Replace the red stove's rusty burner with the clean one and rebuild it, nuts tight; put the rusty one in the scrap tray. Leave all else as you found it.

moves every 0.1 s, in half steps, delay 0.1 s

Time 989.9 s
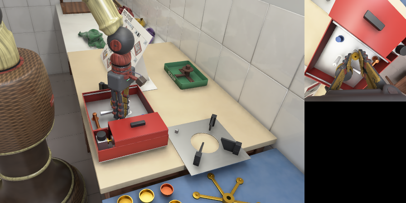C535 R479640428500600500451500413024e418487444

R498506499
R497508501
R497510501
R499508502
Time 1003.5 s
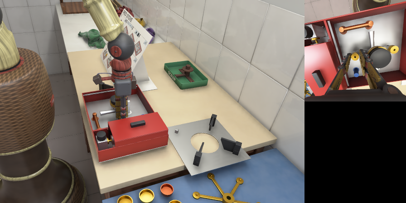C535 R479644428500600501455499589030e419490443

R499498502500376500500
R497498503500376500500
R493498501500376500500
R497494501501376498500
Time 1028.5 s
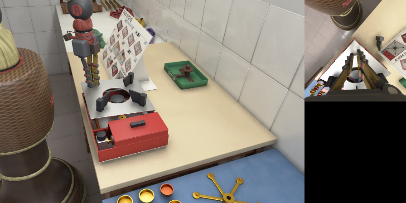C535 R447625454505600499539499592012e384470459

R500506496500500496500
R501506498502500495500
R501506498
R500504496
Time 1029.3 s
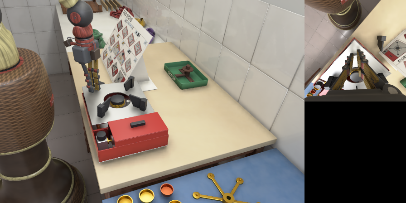C535 R448630453506600501539497592012e388472458

R498506499
R498506499500498496500
R501506498
R503502497
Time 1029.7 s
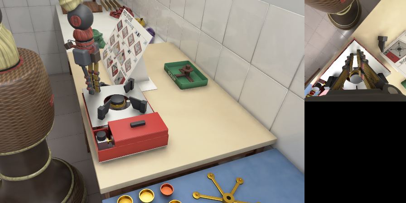C535 R448633453506600501538497592012e390474458

R506500496
R503502497
R503506499496500498500
R503508499
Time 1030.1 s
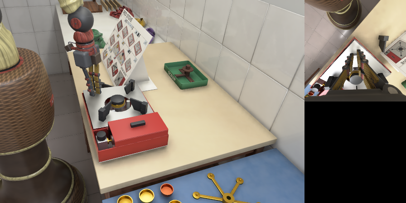C535 R448634453506600501538497592012e392474458

R503508499498500499500
R503508499498500499500
R503508499496500498500
R502506501
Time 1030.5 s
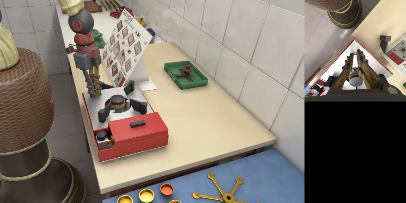C535 R448637453506600499539499592012e394476458

R503502499498500499500
R503498499
hold
hold
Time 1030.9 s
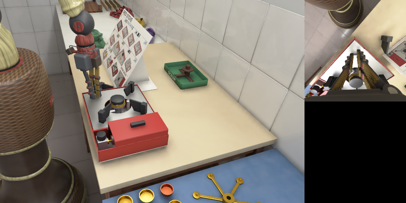C535 R448637453506600497538500592011e394476458

R498494499499500497500
hold
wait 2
R498494499499500497500
hold
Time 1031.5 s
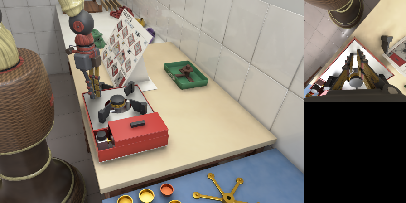C535 R448637453507600497538500592011e394476459

hold
hold
R498498499502500501510
hold
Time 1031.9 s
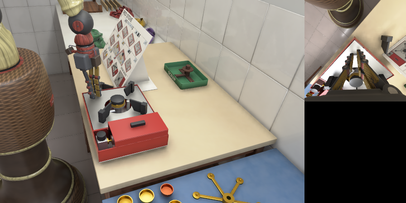C535 R448637453508600497538500592011e393476459

R498498499500500500500
hold
hold
hold
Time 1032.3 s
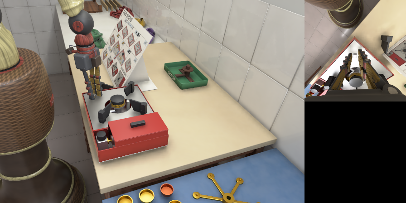C535 R448637453507600497538500592022e394476459

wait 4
R496498498501500503500
R496498498502500505500
hold
hold
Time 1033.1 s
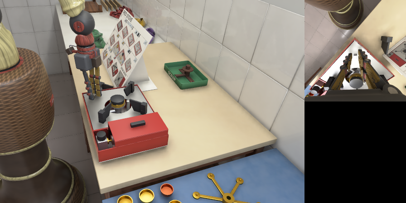C535 R448637453505600498539500592022e394476458

hold
R499478497
R502462505500500500510
R504460537
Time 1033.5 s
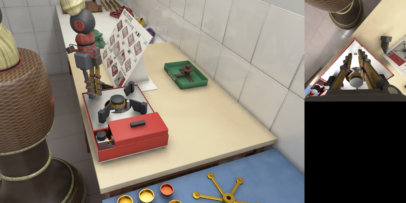C535 R448634453505600498539500592022e392474459

R501474572501500503500
R503486597502500505500
R503494606504502506500
R502498606
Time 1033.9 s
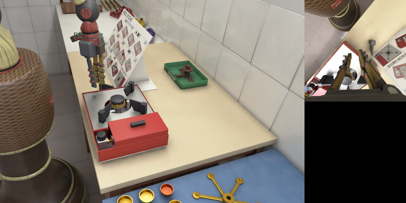C535 R449630468503600498539501592029e390473464

R498500593505500504500
R498510565
R498520534
R499516513
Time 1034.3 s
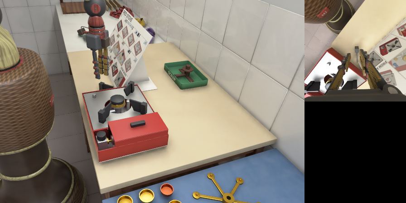C535 R449632485500600499539501592032e393474471

R499504502
R498498499
hold
R498500499
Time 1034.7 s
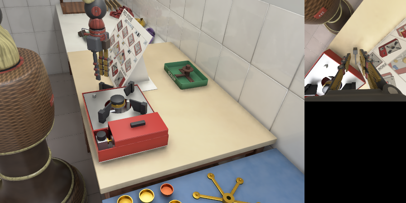C535 R449634486500600500539500592032e395475472

R499512497
R499528497
R498540499
R498544499
